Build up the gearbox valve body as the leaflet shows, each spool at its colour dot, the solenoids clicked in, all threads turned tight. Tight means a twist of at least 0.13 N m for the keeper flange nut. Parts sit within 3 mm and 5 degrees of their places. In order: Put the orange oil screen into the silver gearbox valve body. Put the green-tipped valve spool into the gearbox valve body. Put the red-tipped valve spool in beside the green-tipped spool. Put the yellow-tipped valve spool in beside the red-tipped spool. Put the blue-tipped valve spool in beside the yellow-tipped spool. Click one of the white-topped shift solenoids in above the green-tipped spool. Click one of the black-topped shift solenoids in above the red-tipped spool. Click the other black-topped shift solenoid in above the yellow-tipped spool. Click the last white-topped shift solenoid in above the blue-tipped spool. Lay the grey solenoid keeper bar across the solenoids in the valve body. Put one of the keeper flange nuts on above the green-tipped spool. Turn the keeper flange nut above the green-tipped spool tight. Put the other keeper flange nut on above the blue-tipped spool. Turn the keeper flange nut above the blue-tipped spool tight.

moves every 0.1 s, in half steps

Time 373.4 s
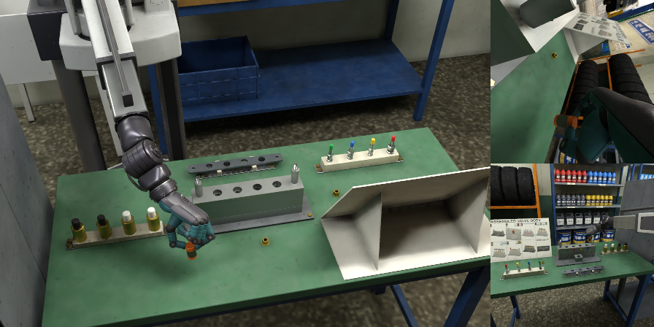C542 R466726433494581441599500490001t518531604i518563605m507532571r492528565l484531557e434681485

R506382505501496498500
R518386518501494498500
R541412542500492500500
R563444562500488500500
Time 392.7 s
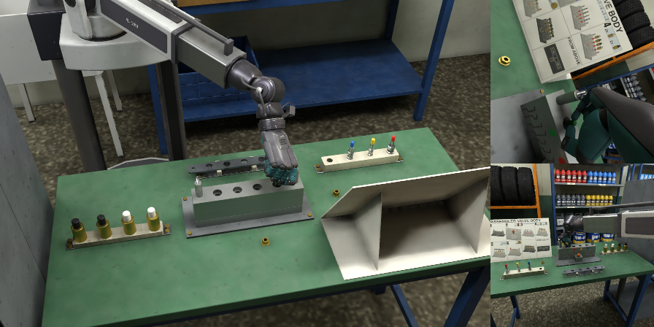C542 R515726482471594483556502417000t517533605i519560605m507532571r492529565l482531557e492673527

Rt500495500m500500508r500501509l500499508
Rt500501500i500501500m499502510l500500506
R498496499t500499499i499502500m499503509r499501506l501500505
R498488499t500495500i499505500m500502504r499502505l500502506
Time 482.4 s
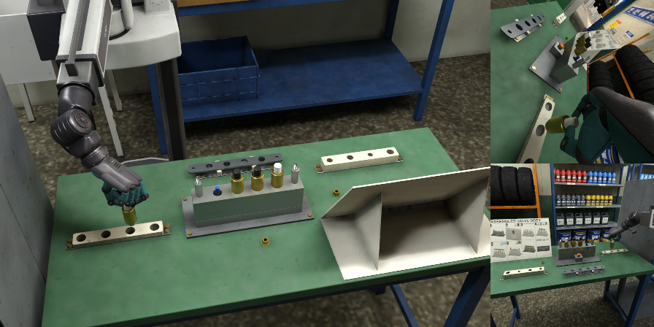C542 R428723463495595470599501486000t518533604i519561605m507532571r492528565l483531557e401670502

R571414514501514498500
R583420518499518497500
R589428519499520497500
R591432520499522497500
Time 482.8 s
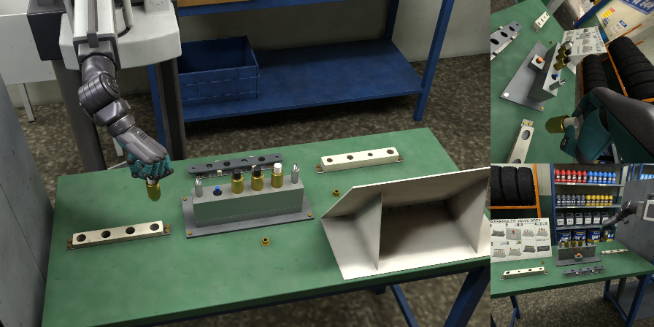C542 R445706467491595471596501473000t518533604i519561605m507533570r492529565l483531557e417656509

R595432520499524497500
R595434520501522498500
R597452521501522498500
R597484521499520497500
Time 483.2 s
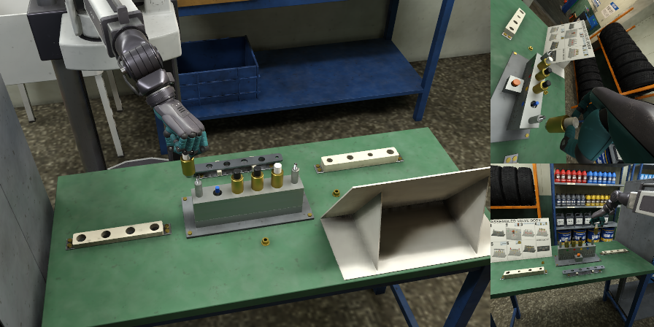C542 R466693471486595474590501457000t518533604i519561605m507533570r492529565l483531557e436645516

R583520518499516497500
R551554510498510499500
R521566504500506500500
R504550502501502498500
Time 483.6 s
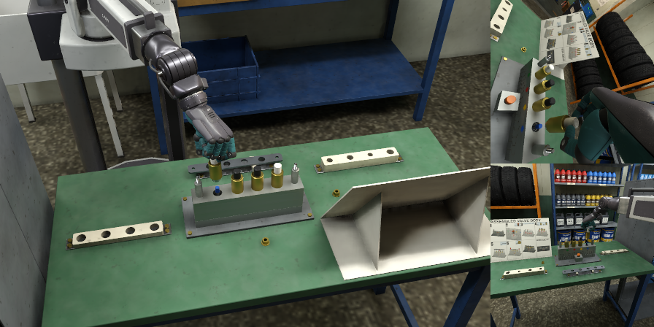C542 R479702474484595474586501448000t518533604i519561605m507533570r492529565l483531557e448653520

R498528499
R496510498
hold
hold
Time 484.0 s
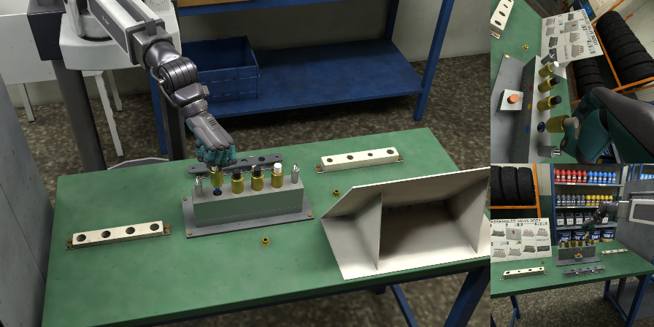C542 R479706475485595474586500448000t518533604i519561605m507533570r492529565l483531557e448656520

hold
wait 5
R499502497501500503500
R501502498503500508500
R501506498
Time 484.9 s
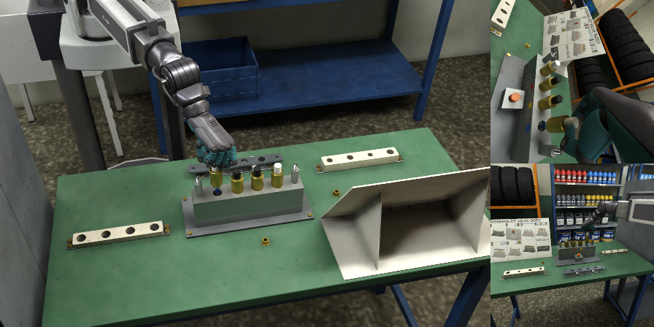C542 R479706474481595475586504448000t518533604i519561605m507533570r492529565l483531557e449656519

R498510499
R498518499
R498524499
R499522497
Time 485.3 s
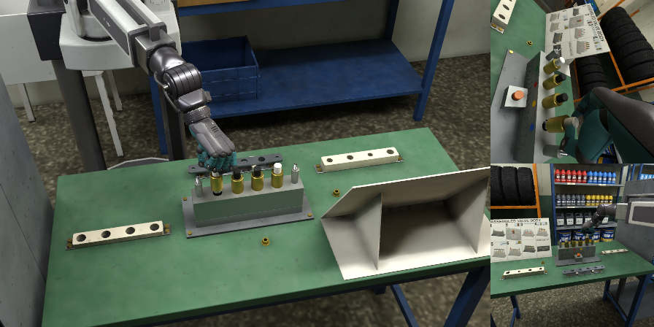C542 R479711475481595475586504448000t518533604i519561605m507533570r492529565l483531557e450659519

R499516497
R498510499
R498506499
R498504499
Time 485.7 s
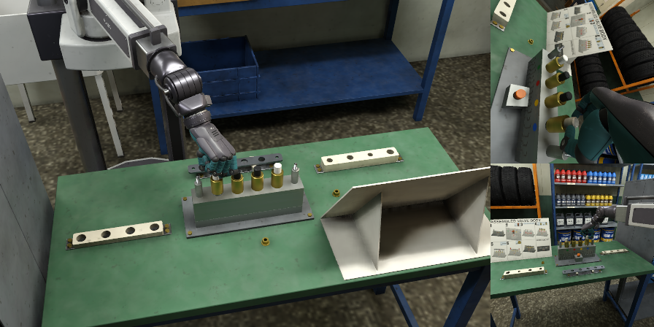C542 R479713474481595475586504448000t518533604i519561605m507533570r492529565l483531557e450661519

R498504499
hold
hold
Rt498503497r500500498
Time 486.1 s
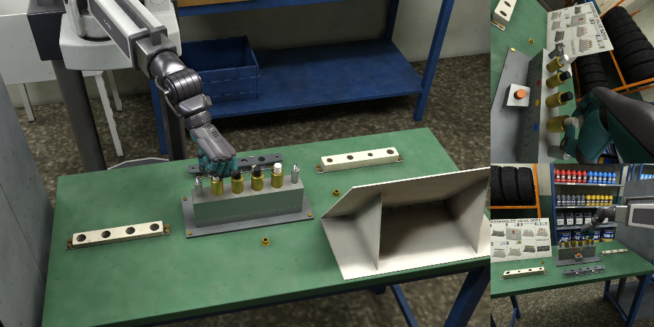C542 R479714475481595475586504448000t518533604i519561605m507533570r492529565l483531557e450662519

hold
hold
hold
hold
R498500499
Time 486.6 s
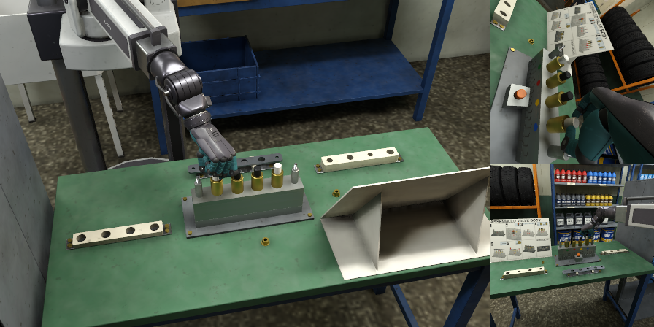C542 R479714475481595475586504448000t517533604i519561605m507533570r492529564l483531557e450662519

R498506499
R497510496
R497510496
R498512499
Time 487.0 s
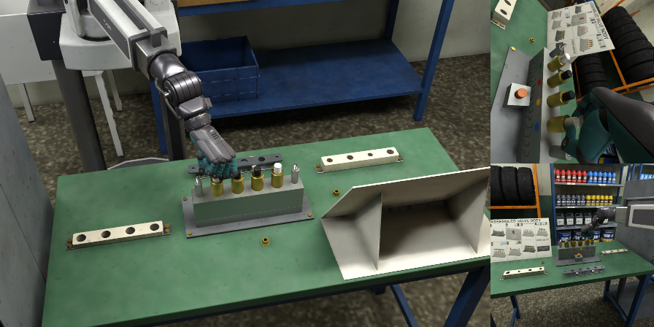C542 R479715475481595475586503448000t517533604i519561604m507533570r492529564l483531557e450663519

R498514499
R499518497
R497518496
R497518496
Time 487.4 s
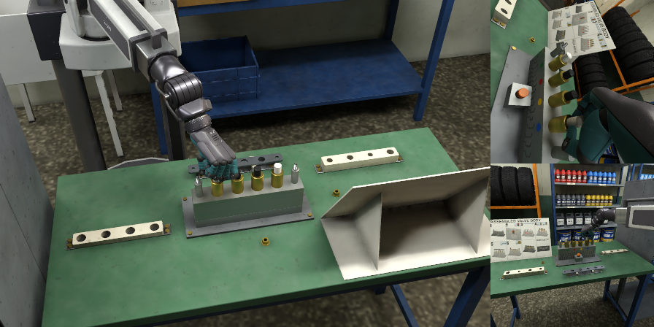C542 R479717475482595475586503448000t516533603i519561603m507533570r492529564l483531557e450664519

R496520498
R499500497t502503498
hold
hold
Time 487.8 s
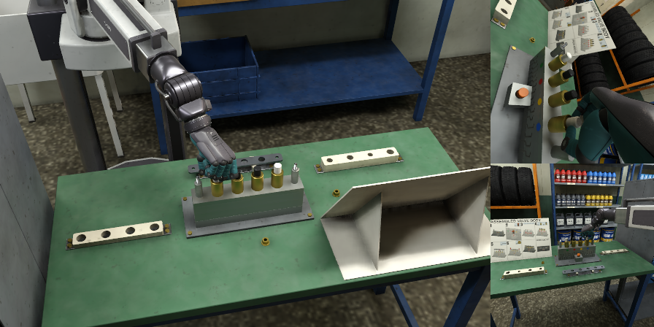C542 R479716475481595475586503448000t517533604i519561604m507533570r492529564l483531557e450664519

hold
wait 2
R499496497
R499492497
R498492499
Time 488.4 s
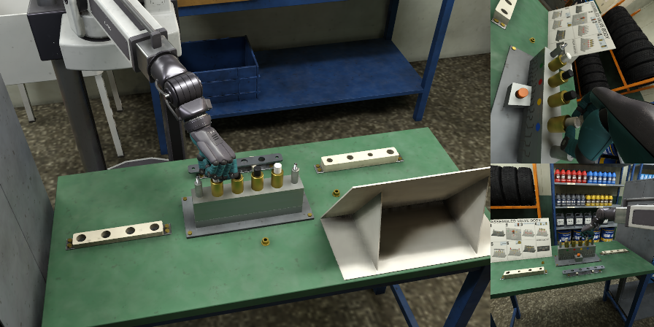C542 R479716474481595475586504449000t518533605i519561605m507533570r492529564l483531557e450663519

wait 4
Rt500502498i501496498r500500499
Rt499500500i500499500r500499500l499500500
Rt500499500i500501500r499500500l499500500
Rr500501500l501500500
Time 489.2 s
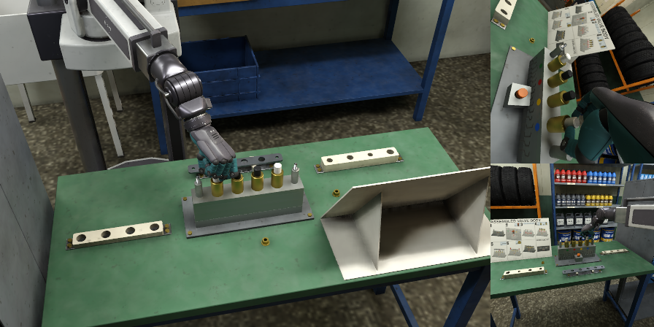C542 R479715475481595475586504448000t518532606i519562606m507533570r492528564l482531556e450663519

R497498496t500499499i500501499r500501500l501500500
Rt500498500i500501500
Rt500495500i499505501m500500501l500500501
R498500499t500493500i499507501m500501508r500500506l500499505
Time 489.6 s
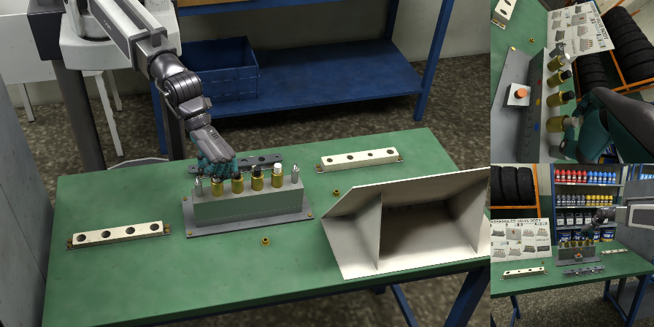C542 R479715474481595475586504448004t518530605i518564605m507533570r492529565l483531556e450663519

Rt500496499i499505500m500502509r500501507l500500509
Rm499502509r500501505l500500508
Ri500501499m499503508r499501503l500501507
R498496499t499497500i499504500m499502507r499501503l500501505
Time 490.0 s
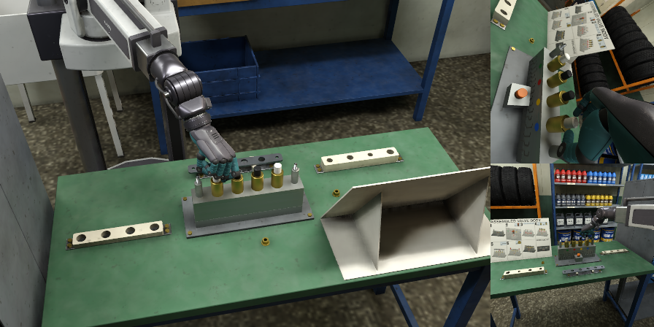C542 R479715474481595475586504448011t518525604i517569605m506535581r492530572l482531565e450663519

R498490499t499494502i499507500m500501505r499501503l500502505
R498480499t499493502i499508500m500501504r500501503l500501502
R498468499500502500500t499495502r500501503l500501502
R506450505500506500500r500500502l500501502
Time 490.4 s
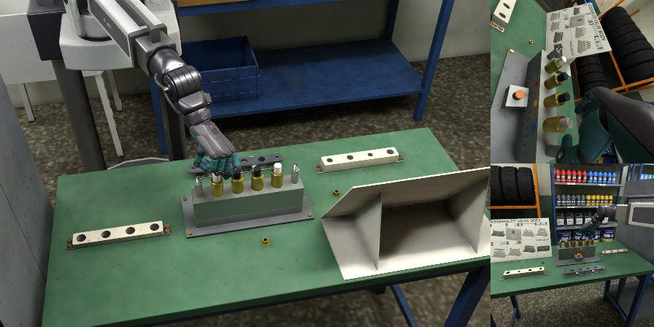C542 R479711475481595475585504448023t517518606i516578605m506536587r491531577l482532569e450659519

R518446518500510500500
R535478545498524499500
R550518569497536501500l501500501
R545538582497542501500
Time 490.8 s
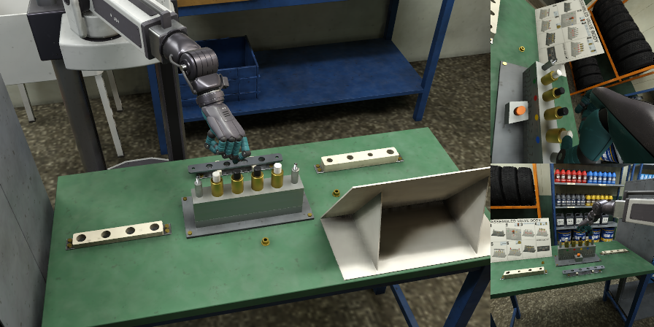C542 R486706484477595478575503434025t516518607i516579605m506537587r491531578l482533570e459656530

R529544587497544501500
R513540588497544501500
R505536586497544501500
R498542587499544502500
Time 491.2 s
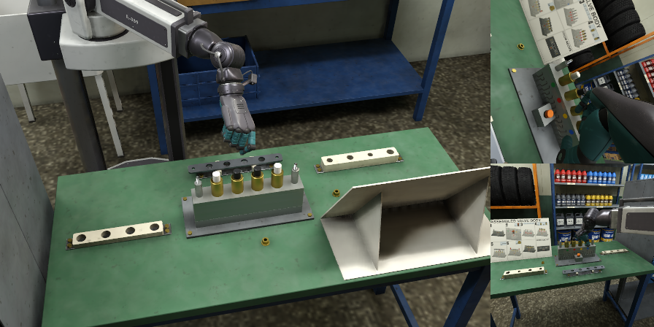C542 R490715504469594484549501413025t516518607i516579605m506537587r491531579l482532570e469663550

R494554587499542502500
R493574575499536502500
R492590559501528503500
R494594537502518501500
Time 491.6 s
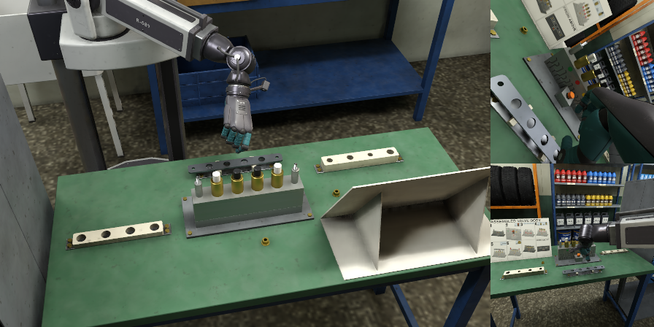C542 R488730521464593491524499403025t516518607i516579605m506537587r491531579l482532570e475676563

R497586519502512501500
R499564506
R498540499
R498518499501502498500
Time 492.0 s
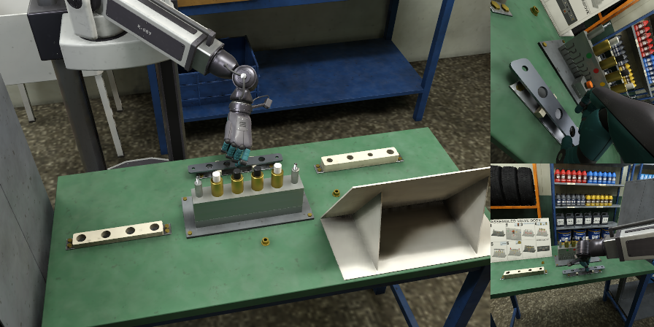C542 R488744523463593493519500402025t516518607i516579605m506537587r491531579l482532570e477688565

hold
R499500497
hold
hold
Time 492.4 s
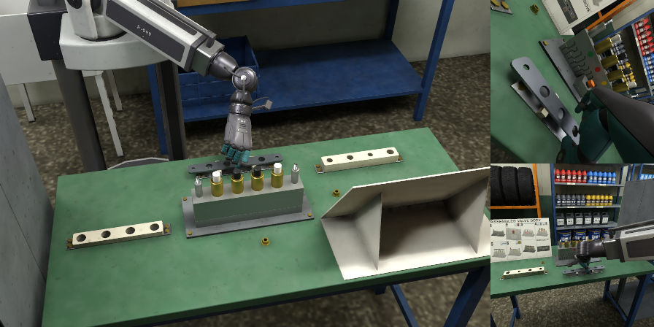C542 R488745523464593493518500402025t516518607i516579605m506537587r491531579l482532570e477688565

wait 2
R497504496
R498508495
R498512495
R497514496
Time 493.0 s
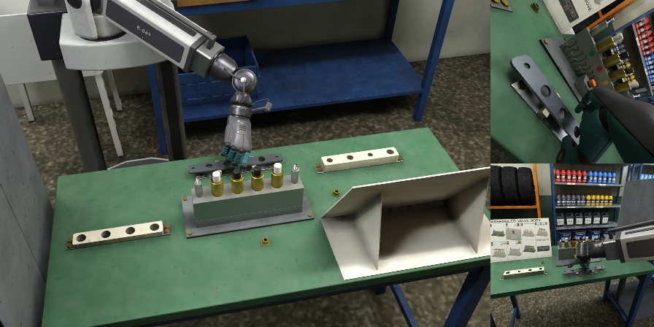C542 R488747523464593493518500402025t516518607i516579605m506537587r491531579l482532570e477690564

R497510496
R499506497
hold
R498502499
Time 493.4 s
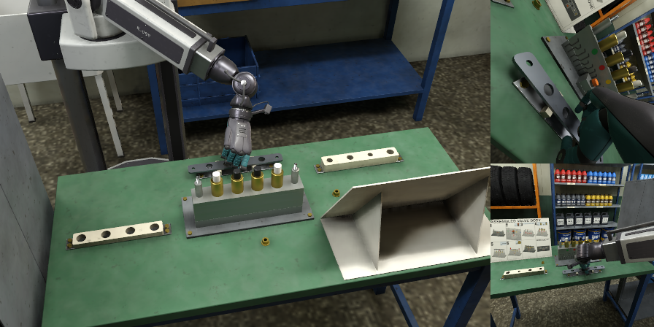C542 R488748523464593493518500402025t516518607i516579605m506537587r491531579l482532570e477691564

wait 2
Rt500502499i500498500
Rt501504498i501495500
Rt501504498
Rt501504498i501495500
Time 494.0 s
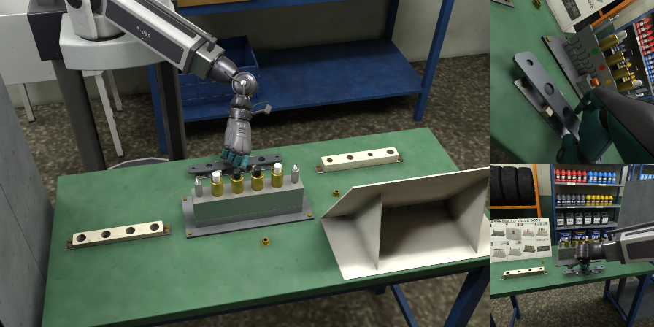C542 R488749523464593493518500402020t517521605i517575605m506537587r491531579l482532570e477691564

Rt500505499i500495500
Ri500495500
Rt500504500i500495500
Rt500498500i501495499
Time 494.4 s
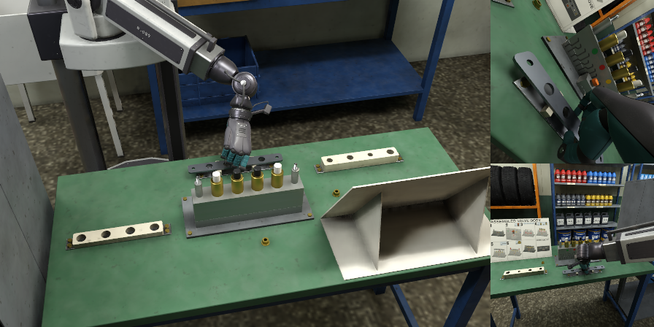C542 R488749523464593493518499402013t517525604i517569606m506537587r491531579l482532570e477691564

Rt500500499i500498499
Rt500506498i501493497m500499497r500499497l501500498
Rt501512496i502489494m500498496r500499496l501499496
Rt501513496i502488494m500498496r500499496l502499496
Rt501513496i502487494m500498496r500499496l502499496
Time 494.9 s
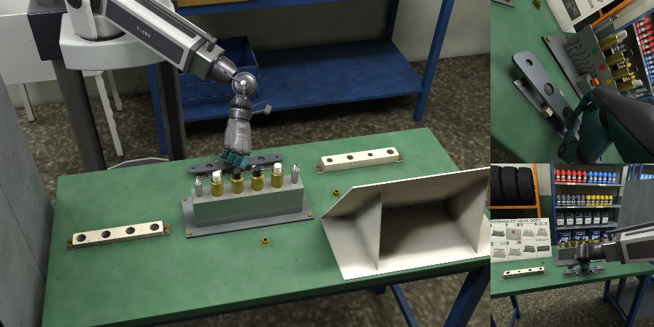C542 R488749523464593493518500402010t517526604i518567605m506535583r491530576l483531567e477691564

Rt501513496m500498496r500499496l502500496
Rm500499496r500499496l501499496
Rm500499496r500499496l501499496
Rm500499496r500499496l500499496
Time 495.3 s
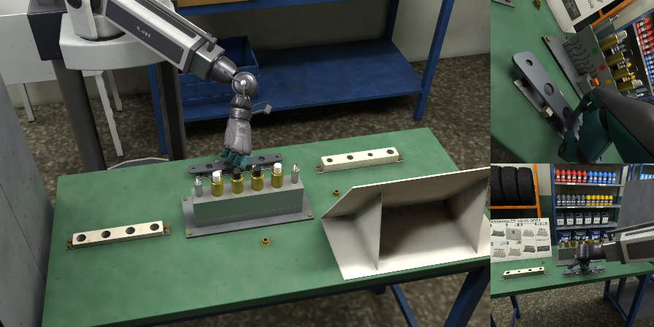C542 R488749523464593493518500402009t517526604i518567605m506533578r492529571l484530561e477691564

R499498497m500499496r500499496
R499490497m500499496r500499496
R499478497m501499496r500499496l500501498
R498454495
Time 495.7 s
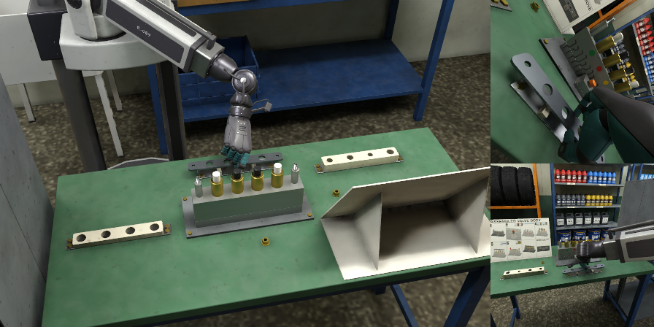C542 R488745523464593493518500402008t517526604i518567605m507532573r492528567l483530558e477689564

R496430487m500500497r500500497
R493410465
R491400444
R495404419
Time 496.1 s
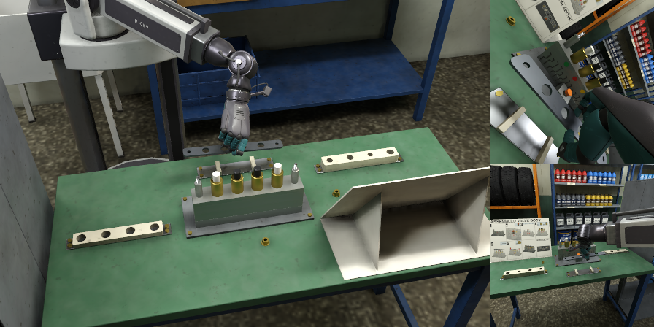C542 R487726514464593494518500402008t517526604i518567605m507532571r492528566l483531557e475674559

R505414403499500502500t501513494m500501499r500501498
R518428395
R529436391
R533450393
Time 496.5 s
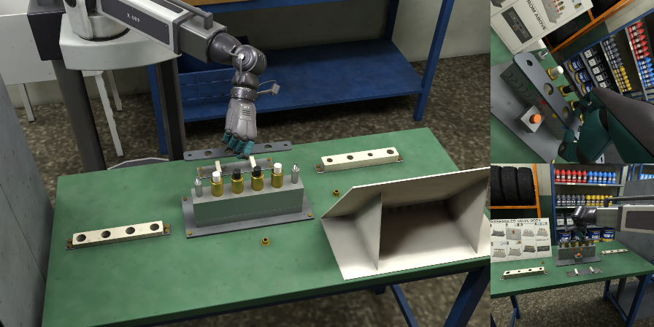C542 R492711491463593494518501402008t517527604i517568605m507533570r492529565l483531557e481661540

R532466404
R522492435
R512512463
R505514487
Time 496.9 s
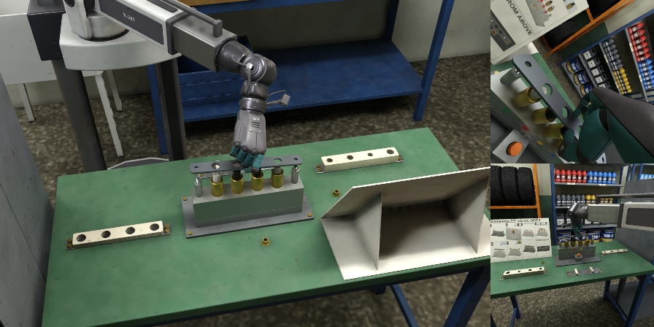C542 R496710479463593494518501402008t517527604i517568605m507533570r492529565l483531557e487659526

hold
hold
R498500499
hold
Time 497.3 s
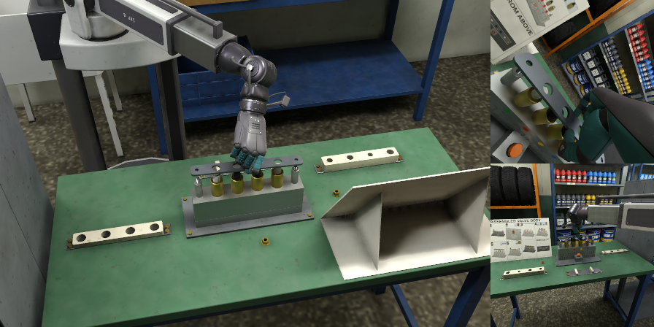C542 R496710479463593493518500402008t517527604i517568605m507533570r492529565l483531557e487660526

hold
hold
hold
hold
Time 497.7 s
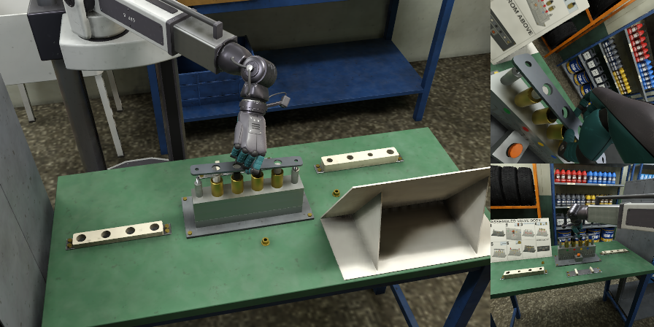C542 R496710479463593493518500402008t517527604i517568605m507533570r492529565l483531557e487660526

R499500497501498498500
R497502496502496492500
R497504496503498490500
R497504496
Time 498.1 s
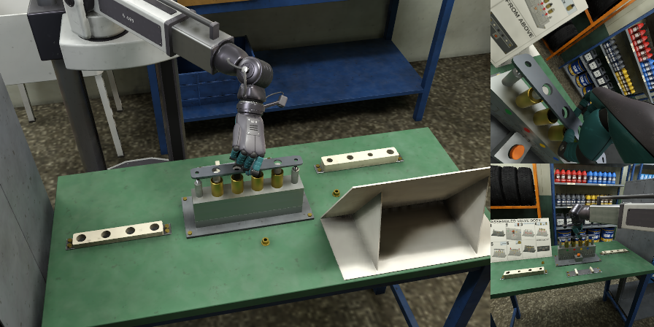C542 R496711479468594494520500402008t517527604i517568605m507533570r492529565l483531557e485661526

R498506499
R498508499
R498508499
R499508497
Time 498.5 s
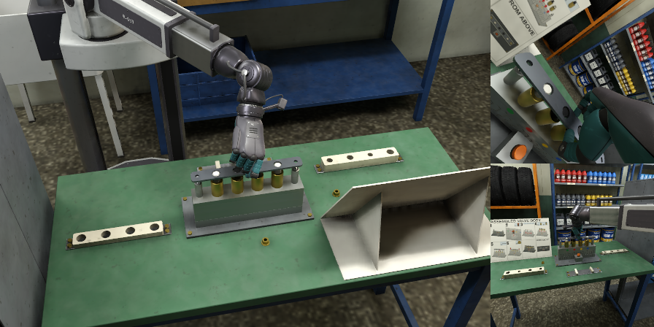C542 R496714479468594494519500402008t517527604i517568605m507533570r492529565l483531557e485662525

R499508497
R498508499
R498508499t501512496i503486493r500500498
R498510499
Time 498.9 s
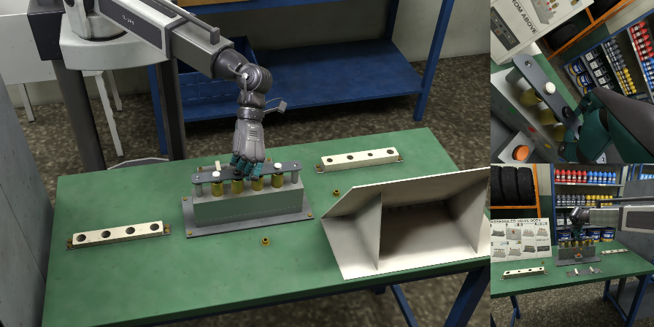C542 R496716479468594494520500402008t517527604i518568605m507533570r492528565l483531557e485664525

R498510499
R498508499
R499506497
hold
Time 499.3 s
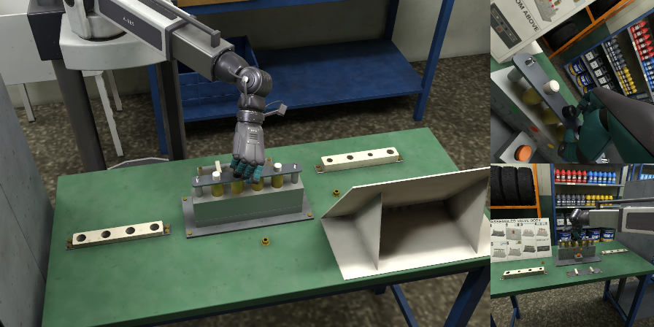C542 R496718479468594494519500402008t518527604i518568605m507533570r492528564l483531557e485666525

hold
Rt500509496i501489495
Rt500503499i500496499r500500499
Rt500499500i500501500r500500501
Rr499500500
Rt500499500i501500500r500500499
Rt500499500i500501500r500500499
Rt500497500i500503500
Rt499493501i499507499m500500505r500500503l500500503
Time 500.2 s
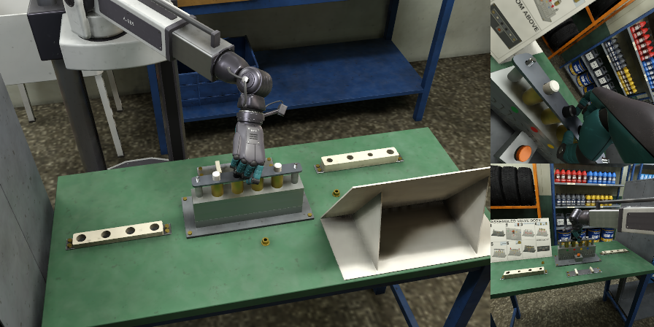C542 R496718479468594494519500402014t518523604i518572606m507533570r492528565l483531557e485666525

Rt499493501i499507499m500501510r499501506l500500505
Rt499497501i499504499m500502511l499501510
Ri499501500m500503510r499503506l499501506
Rm500502507r500502505
